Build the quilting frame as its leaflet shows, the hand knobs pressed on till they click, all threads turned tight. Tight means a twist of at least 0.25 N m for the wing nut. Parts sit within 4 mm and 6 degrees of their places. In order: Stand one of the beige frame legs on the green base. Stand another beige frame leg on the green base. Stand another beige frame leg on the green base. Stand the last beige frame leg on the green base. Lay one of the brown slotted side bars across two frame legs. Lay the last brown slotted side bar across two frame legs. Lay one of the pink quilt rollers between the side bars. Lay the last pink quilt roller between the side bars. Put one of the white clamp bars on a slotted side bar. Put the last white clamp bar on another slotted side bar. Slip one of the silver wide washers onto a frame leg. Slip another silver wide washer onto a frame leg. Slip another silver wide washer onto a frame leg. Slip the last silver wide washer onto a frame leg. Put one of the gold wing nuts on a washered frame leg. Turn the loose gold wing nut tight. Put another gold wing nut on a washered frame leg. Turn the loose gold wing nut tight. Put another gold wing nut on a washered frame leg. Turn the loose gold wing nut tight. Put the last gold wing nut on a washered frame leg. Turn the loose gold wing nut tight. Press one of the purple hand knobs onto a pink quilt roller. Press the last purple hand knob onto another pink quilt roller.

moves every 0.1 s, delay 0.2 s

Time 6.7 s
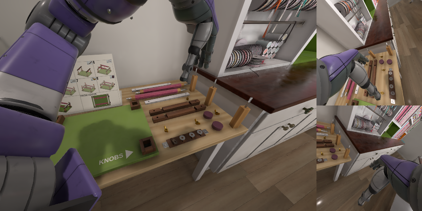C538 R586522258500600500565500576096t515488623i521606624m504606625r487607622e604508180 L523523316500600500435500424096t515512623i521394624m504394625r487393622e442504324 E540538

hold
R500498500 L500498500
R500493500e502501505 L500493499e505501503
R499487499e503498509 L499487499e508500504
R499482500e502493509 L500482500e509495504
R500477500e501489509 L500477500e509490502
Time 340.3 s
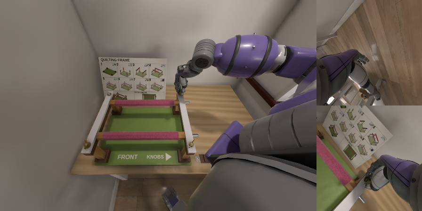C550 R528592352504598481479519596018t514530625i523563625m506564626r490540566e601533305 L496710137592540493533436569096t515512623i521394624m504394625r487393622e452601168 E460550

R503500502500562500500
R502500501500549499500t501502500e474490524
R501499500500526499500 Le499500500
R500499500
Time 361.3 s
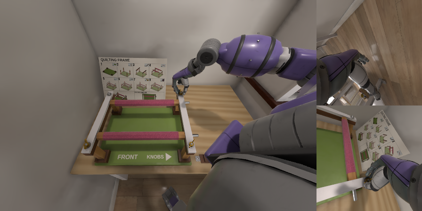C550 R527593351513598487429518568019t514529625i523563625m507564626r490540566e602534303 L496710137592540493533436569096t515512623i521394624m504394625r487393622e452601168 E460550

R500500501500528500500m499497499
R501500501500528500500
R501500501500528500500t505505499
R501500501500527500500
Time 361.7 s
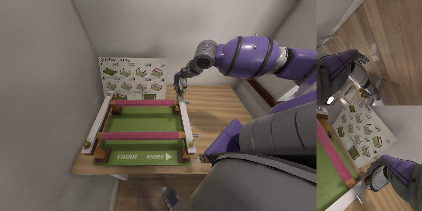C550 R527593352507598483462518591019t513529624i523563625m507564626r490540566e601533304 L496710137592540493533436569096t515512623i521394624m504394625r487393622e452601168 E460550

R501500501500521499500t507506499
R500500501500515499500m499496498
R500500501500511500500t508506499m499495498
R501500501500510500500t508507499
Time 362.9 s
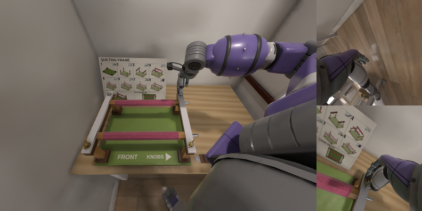C550 R527592352498598482512518598019t513529625i523563625m506565626r490540566e596531310 L496710137592540493533436569096t515512623i521394624m504394625r487393622e452601168 E460550

Rm500492497
R501500500500506500500
R501499501500513500500t512510497
R501499501499513499500
hold
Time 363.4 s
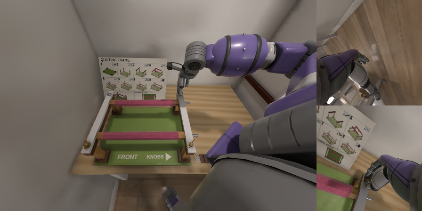C550 R527592352497598483516518597019t514529625i523563625m507564626r490540566e596531310 L496710137592540493533436569096t515512623i521394624m504394625r487393622e452601168 E460550

R500499500500503500500m498491496
Rt512511497
Ri500501500
R501490500t513505497i500507500m498497497
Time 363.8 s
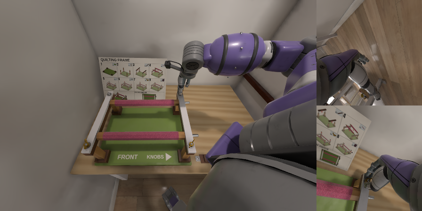C550 R527592352495598483524518595020t514529625i523563625m507565626r490540566e595530311 L496710137592540493533436569096t515512623i521394624m504394625r487393622e452601168 E460550

R501476500t513498498i500512500m497504497
R509466497500498500500t513496498m497506497
R522469489500492500500t500491500m499507499
R535485484501486500500t491491501m501507502
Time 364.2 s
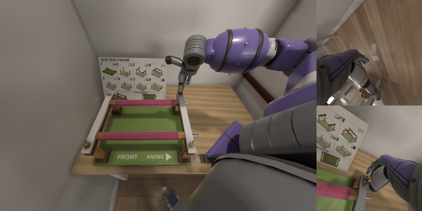C550 R528586352495598483524518595025t525529623i523572625m505567623r490540566e596530311 L496710137592540493533436569096t515512623i521394624m504394625r487393622e452601168 E460550

R542505481502483501500t490494501m502504502e535525442
R546519480502482501500t493497501m502502502e533527432
R546523479502482501500m501501501e526523428
R547524479502481501500e519517427
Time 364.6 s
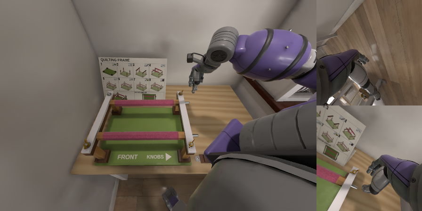C550 R542583346497599484504516599040t517519624i523575625m506575625r490540566e607536295 L496710137592540493533436569096t515512623i521394624m504394625r487393622e452601168 E460550

R546523480502481501500e512510430
R546523480502482501500e505506436
R546523480502482501500e501498443
R546524479502481501500e501481454
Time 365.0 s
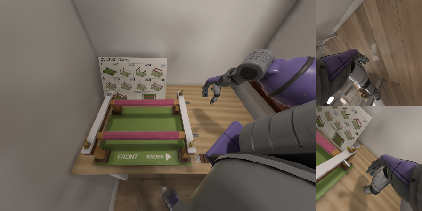C550 R562592337500599487478513597041t515518624i523575625m506575625r490540566e615544266 L496710138592540493533436569096t515512623i521394624m504394625r487393622e452601168 E460550

R545523479502481501500e502466466
R546522479502481501500e501464478
R547523480502481501500e500474486
R548523480503481501500e498492490
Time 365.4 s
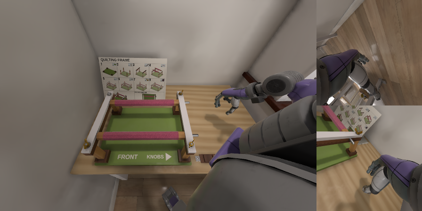C550 R580602329501599490453510588041t515518624i523575625m506575625r490540566e616537246 L496711138592540493533436569096t515512623i521394624m504394625r487393622e452601168 E460550

R547523480503482501500e498504492
R546523479502481501500e499511497
R545523480502481501500e500511503
R546524480502481501500e501508510
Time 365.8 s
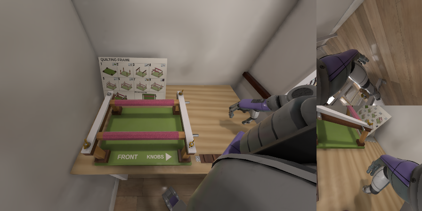C550 R600611321501600494432506573041t515518624i523575625m506575625r490540566e615532241 L496710137592540492533436569096t515512623i521394624m504394625r487393622e452601168 E460550

R546523480502481501500e502511517
R545521481502481500500e501518518
R545522481502481500500e499524520
R539520483502484500500e498522523
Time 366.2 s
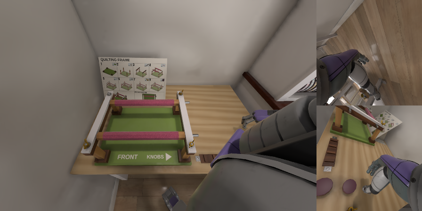C550 R619621312500600497415502553041t515518624i523575625m506575625r490540566e616537244 L496710137592539492533436569096t515512623i521394624m504394625r487393622e452601168 E460550

R530515487501488500500
R517508493500493499500
R507504497
hold
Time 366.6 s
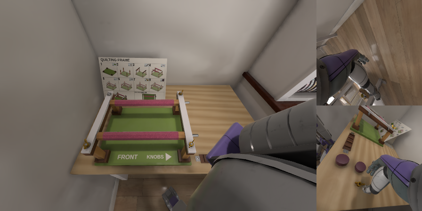C550 R633628306499600500406499535041t515518624i523575625m506575625r490540566e615546253 L496710137592540493533436569096t515512623i521394624m504394625r487393622e452601168 E460550

hold
hold
hold
hold
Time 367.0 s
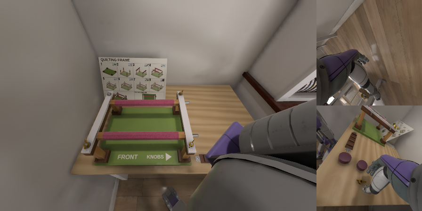C550 R634628306500600500406501534041t515518624i523575625m506575625r490540566e615547254 L496710137592540493533436569096t515512623i521394624m504394625r487393622e452601168 E460550

hold
R499507497t500505500i500496500m500495500
R497515493501499501500
R497519492t500505500i500496500m500495500
R498518495t500504500i500496500m500495500
R499514498t500504500i500496500m500495500
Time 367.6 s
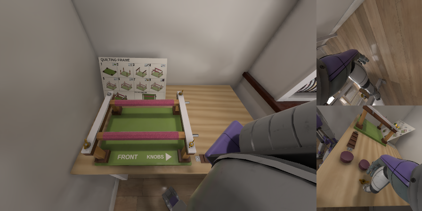C550 R633632304500600500406499533033t515523624i523571625m506571625r490540566e614549254 L496710137592540493533436569096t515512623i521394624m504394625r487393622e452601168 E460550

R500509500t500504500i500496500m500495500
Rt500504500i500496500m500495500
Rt500504500i500496500m500495500
Rt500504500i500496500m500494500
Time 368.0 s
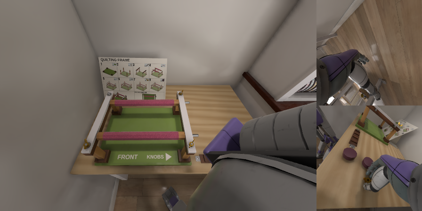C550 R633637303499600501406499533022t515528624i523566625m506564626r490540566e613553255 L496710137592540493533436569096t515512623i521394624m504394625r487393622e452601168 E460550

R500500500t500504500i500496500m500494500
Rt500504500i500496500m500494500
Rt500505500i500496500m500497499
Rt499500500i500496500m500500499
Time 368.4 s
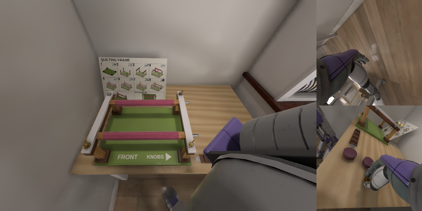C550 R633637303500600501406499533013t515532625i523561625m506558626r490540566e613553255 L496710137592540493533436569096t515512623i521394624m504394625r487393622e452601168 E460550

Ri500496500
Ri500495500
Ri500495500
Ri500495500
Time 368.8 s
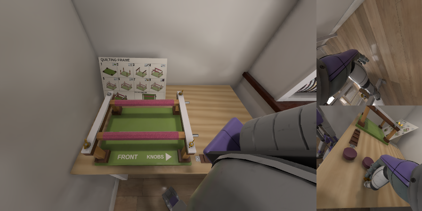C550 R633637303500600500406499533011t515531625i524556625m506558625r490540566e613553255 L496710137592540493533436569096t515512623i521394624m504394625r487393622e452601168 E460550

Rt501507498i500499499m500498499
Rt501512497i499498498m500496498r500500498
Rt502515496i499497498m500494498r500500497
Rt501510497m500495498r500500497
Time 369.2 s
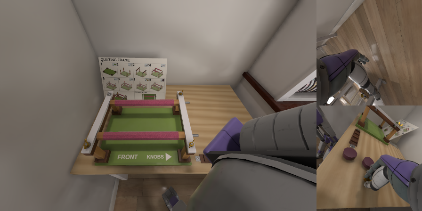C550 R633637303500600500406499533008t515532624i524554626m506558625r490540566e613553255 L496710137592540493533436569096t515512623i521394624m504394625r487393622e452601168 E460550

Rt501507498r500500497
Rr500500497
Rr500500497
Rm499496498r500500497
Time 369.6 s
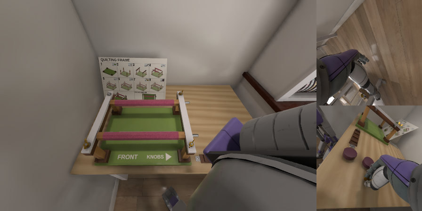C550 R633637303500600501406499533007t515534624i524555625m507558625r490540562e613553255 L496710137592540493533436569096t515512623i521394624m504394625r487393622e452601168 E460550

R500497500
R500485500r500501498
R500470500
R498457500
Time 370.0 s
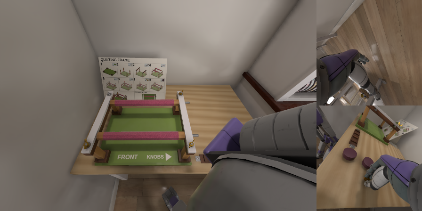C550 R633635303500600500406500533007t515534624i524554625m506558625r490541558e614551254 L496710137592540493533436569096t515512623i521394624m504394625r487393622e452601168 E460550

R495450500500499500500t501508498m500496498r500501499e506462483
R490447502500498500500t501509497i498495498m500495498
R484446504500498501500t501511497
R477450506500497501500i499494498r499501499
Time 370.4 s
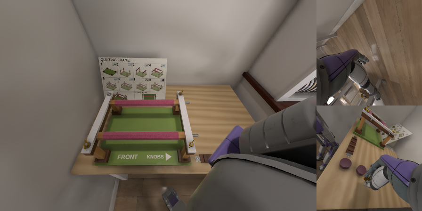C550 R631616304501600500405500532007t515534624i524554625m506558625r490542557e616537247 L496711138592540493533436569096t515512623i521394624m504394625r487393622e452601168 E460550

R471453507500496501500i499494498
R464460509500495501500m500494498e498468494
R459467511500494501500e497464501
R453474512500493501500e497468504
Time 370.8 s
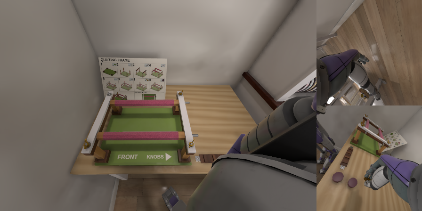C550 R621598306500600501404500528007t515534624i524554625m506558625r489543556e615527242 L496711138592540493533436569096t515512623i521394624m504394625r487393622e452601168 E460550

R449480513500493501500
R448487513500493501500
R448493513500492501500
R447496513500492501500
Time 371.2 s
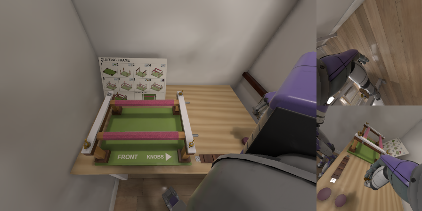C550 R599588312500600500401500517007t515534624i524554625m506557625r489543556e614513244 L496711138592540493533436569096t515512623i521394624m504394625r487393622e452601168 E460550

R445498514500492501500t501509497i499495498m500495497
R445500514500492500500t501510497
R445500514501492500500t501511497m499494497
R445500514501492501500m499495498
